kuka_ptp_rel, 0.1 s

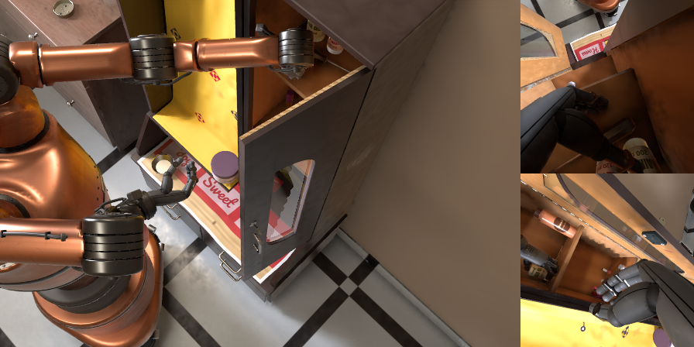R joints 1 63 3 138 149 82 -96, 404 50 1264, 28 96 8, 86 -21 -46, 13, tips 12 27 104, 18 52 105, 3 52 105, -11 53 103. L joints 14 95 125 35 9 -106 75, 652 320 1318, 22 88 -43, 13 41 90, 81, tips 13 11 103, 17 -86 105, 4 -86 105, -9 -89 101. Torso joints 460. Camera 537 -464 2425, 3 39 -92, 100 -1 3

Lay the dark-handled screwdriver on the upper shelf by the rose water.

L: PTP_REL {A1 -0.16, A2 -0.18, A3 -0.07, A4 -0.33, A5 0.10, A6 0.10, A7 -0.04}
L: SET_index({index_x 0.2, index_y -1.4, index_z -0.8})
L: SET_middle({middle_x 0.0, middle_y -1.0, middle_z -0.5})
